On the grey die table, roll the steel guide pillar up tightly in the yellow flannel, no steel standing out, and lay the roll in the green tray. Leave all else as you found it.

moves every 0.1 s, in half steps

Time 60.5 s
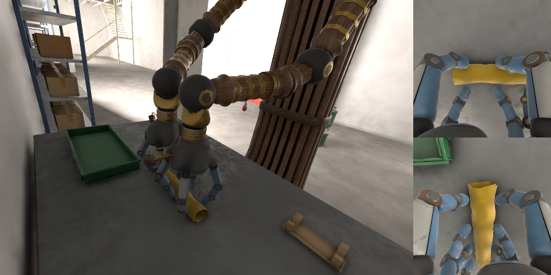C524 R473589377500600500599500488076t500452679i548500679m500548679r452500679e490478472 L495589349500600500401500512076t500548678i547500679m500452679r452500679e582497404

L501496501
hold
R501498501
hold
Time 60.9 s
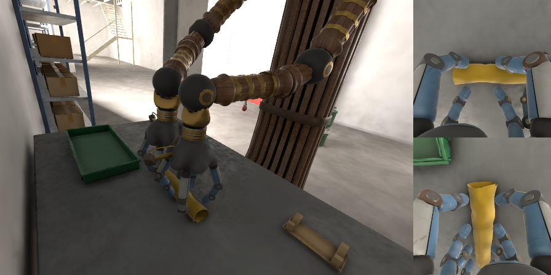C524 R473589377500600500599500488076t500452679i548500679m500548679r452500679e490478472 L495589349500600500401500512076t500548678i547500679m500452679r452500679e582497404

hold
R501506501 L501506501
R503518503 L501518504
R503524503 L501524504
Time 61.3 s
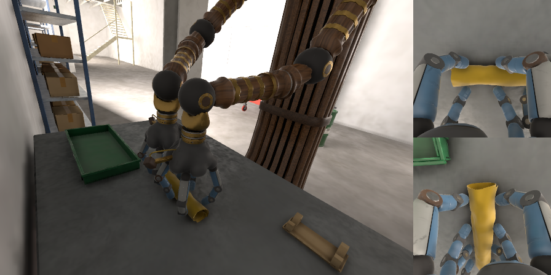C524 R473591377500600500599500488076t500452679i548500679m500548679r452500679e491478471 L495591349500600500401500512076t500548678i547500679m500452679r452500679e581496404

R503524500 L500524503
R503516500 L501516501
hold
L503502503500502500500
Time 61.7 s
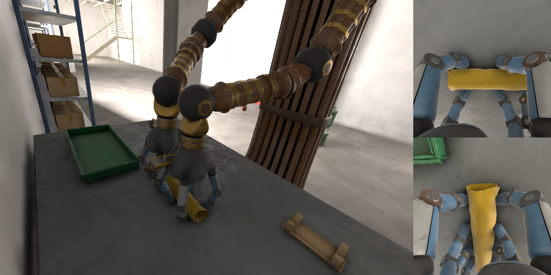C524 R473594376500600500599500488076t500452679i548499679m501547679r452500679e493478469 L495594349500600500401500512076t500548678i547500679m500452679r452500679e580496403

Rm499501500
Rt500501500i500501500m499500500r500500501 Lt500500501i499501500m500501500r501499500
Rt500507500i494501500m500494500r506500500 Lt500494501i494501500m500506500r507500500
Rt500512500i489500500m500489500r511500500 L501502504t500489500i488501500m500512500r512500500
